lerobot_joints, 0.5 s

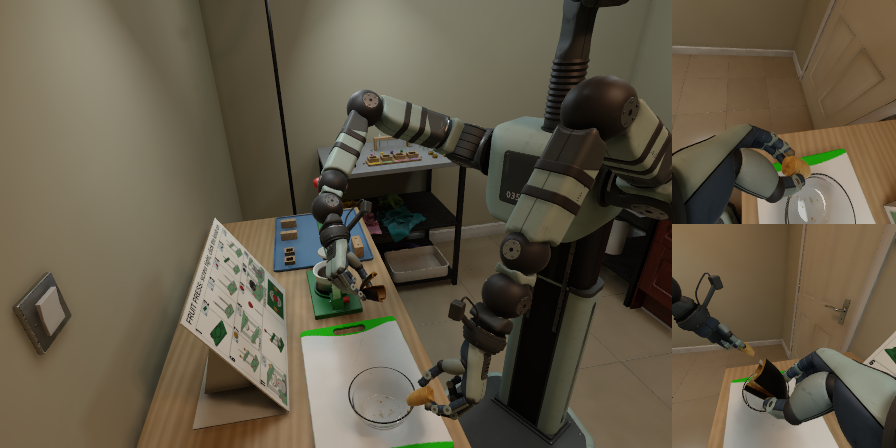R joints 123 32 24 94 -19 -24 -17, 543 -84 1056, -31 62 -72, 90 43 -1, 11, tips 13 23 105, 12 55 106, 6 38 53, -8 36 48. L joints 132 -8 3 107 0 9 109, 586 127 991, 53 -63 -58, -23 -76 61, 22, tips 13 -22 104, 20 -57 106, 5 -57 105, -8 -34 53. Torso joints 794. Base. Camera 931 418 1529, -49 -75 -45, -81 58 -7
{"right_j1.pos": 123.5, "right_j2.pos": 31.7, "right_j3.pos": 24.1, "right_j4.pos": 93.7, "right_j5.pos": -18.6, "right_j6.pos": -23.7, "right_j7.pos": -16.6, "right_grip.pos": 14, "right_thumb_x.pos": 12.6, "right_thumb_y.pos": 22.9, "right_thumb_z.pos": 104.5, "right_index_x.pos": 12.4, "right_index_y.pos": 55.1, "right_index_z.pos": 106.1, "right_middle_x.pos": 5.7, "right_middle_y.pos": 38.1, "right_middle_z.pos": 53.5, "right_ring_x.pos": -8.2, "right_ring_y.pos": 36.1, "right_ring_z.pos": 47.7, "left_j1.pos": 132.3, "left_j2.pos": -7.9, "left_j3.pos": 3.5, "left_j4.pos": 106.8, "left_j5.pos": -0.1, "left_j6.pos": 9.3, "left_j7.pos": 108.9, "left_grip.pos": 27, "left_thumb_x.pos": 12.5, "left_thumb_y.pos": -22.4, "left_thumb_z.pos": 104.0, "left_index_x.pos": 19.9, "left_index_y.pos": -56.5, "left_index_z.pos": 105.6, "left_middle_x.pos": 5.0, "left_middle_y.pos": -57.0, "left_middle_z.pos": 104.8, "left_ring_x.pos": -8.4, "left_ring_y.pos": -33.8, "left_ring_z.pos": 53.0, "t1.pos": 793.6, "forward.pos": 0.0, "left.pos": 0.0, "turn_left.pos": 0.0}

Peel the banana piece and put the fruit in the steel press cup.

{"right_j1.pos": 147.4, "right_j2.pos": 48.1, "right_j3.pos": 6.4, "right_j4.pos": 119.9, "right_j5.pos": -13.3, "right_j6.pos": -15.2, "right_j7.pos": -27.6, "right_grip.pos": 0, "right_thumb_x.pos": 12.8, "right_thumb_y.pos": 31.8, "right_thumb_z.pos": 102.5, "right_index_x.pos": 13.9, "right_index_y.pos": 45.4, "right_index_z.pos": 103.6, "right_middle_x.pos": 5.7, "right_middle_y.pos": 37.3, "right_middle_z.pos": 53.2, "right_ring_x.pos": -8.2, "right_ring_y.pos": 36.0, "right_ring_z.pos": 47.7, "left_j1.pos": 121.9, "left_j2.pos": -10.9, "left_j3.pos": 13.0, "left_j4.pos": 111.4, "left_j5.pos": 41.9, "left_j6.pos": 41.2, "left_j7.pos": 115.0, "left_grip.pos": 24, "left_thumb_x.pos": 12.6, "left_thumb_y.pos": -24.0, "left_thumb_z.pos": 103.7, "left_index_x.pos": 19.8, "left_index_y.pos": -55.5, "left_index_z.pos": 105.4, "left_middle_x.pos": 5.0, "left_middle_y.pos": -56.8, "left_middle_z.pos": 105.3, "left_ring_x.pos": -8.4, "left_ring_y.pos": -33.8, "left_ring_z.pos": 53.8, "t1.pos": 794.3, "forward.pos": -0.1, "left.pos": -0.2, "turn_left.pos": 0.0}
